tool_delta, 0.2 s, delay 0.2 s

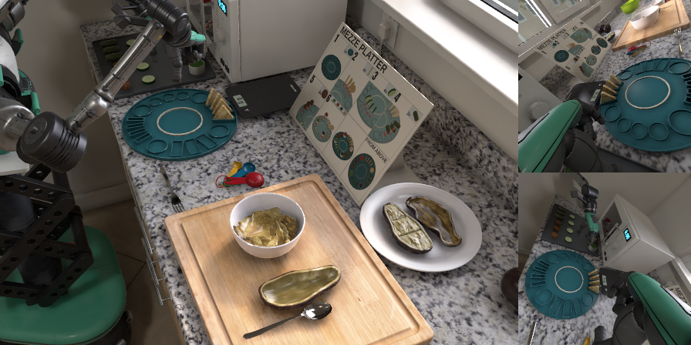R -178 683 1087, 0 100 0, 12 0 99, 29, tips 16 16 107, 16 78 108, 6 43 75, -10 41 66, -21 39 59. L -281 869 1454, 1 99 -16, -89 8 46, 44, tips 15 -6 124, 15 -87 126, 6 -43 74, -10 -40 66, -21 -39 60. Base. Camera 973, 0 67 74, 100 0 0

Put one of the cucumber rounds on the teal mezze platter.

R500500500500500500499t500501500m500500500r500500499l500500500 L494565508497471560501t500500500i500500500m500500500r500500500l500500500 B500500500
